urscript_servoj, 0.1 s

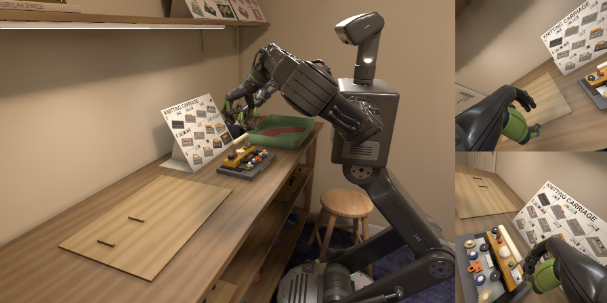R joints 83 71 -79 117 82 -57 31, 459 -226 153, -6 18 -98, 93 37 1, 19, tips 16 28 124, 24 62 125, 6 63 125, -10 43 56, -22 42 51. L joints 137 57 -104 128 92 -82 70, 394 191 304, -1 0 -100, -100 1 1, 31, tips 15 -23 124, 24 -69 125, 6 -70 125, -10 -40 66, -21 -39 60. Torso joints 369. Base. Camera 149 1107 574, 28 -89 -37, -96 -29 -1
servoj([1.4465, 1.2331, -1.3762, 2.0488, 1.4310, -0.9884, 0.5330]) # right
rq_move(204) # right
set_thumb([0.016, 0.028, 0.124]) # right
set_index([0.024, 0.062, 0.125]) # right
set_middle([0.006, 0.063, 0.125]) # right
set_ring([-0.010, 0.043, 0.056]) # right
set_little([-0.022, 0.042, 0.051]) # right
servoj([2.3954, 0.9888, -1.8202, 2.2313, 1.5978, -1.4297, 1.2214]) # left
rq_move(172) # left
set_thumb([0.015, -0.023, 0.124]) # left
set_index([0.024, -0.069, 0.125]) # left
set_middle([0.006, -0.070, 0.125]) # left
set_ring([-0.010, -0.040, 0.066]) # left
set_little([-0.021, -0.039, 0.060]) # left
set_torso([0.369])
set_base([0.000, 0.000, 0.0000])

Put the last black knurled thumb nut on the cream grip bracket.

servoj([1.3943, 1.2376, -1.3928, 2.0336, 1.4191, -0.9375, 0.4932]) # right
rq_move(244) # right
set_thumb([0.016, 0.041, 0.121]) # right
set_index([0.023, 0.056, 0.123]) # right
set_middle([0.006, 0.057, 0.123]) # right
set_little([-0.021, 0.041, 0.051]) # right
rq_move(171) # left
set_middle([0.006, -0.070, 0.124]) # left
set_base([0.000, 0.000, -0.0001])
